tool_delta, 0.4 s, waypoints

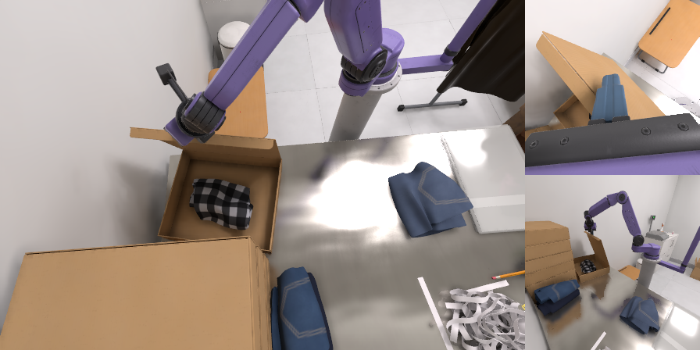R -213 471 329, -48 76 44, 66 -1 75, 0. Camera 818, -7 92 39, 100 7 0

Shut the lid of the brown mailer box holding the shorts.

R433447507509502491501
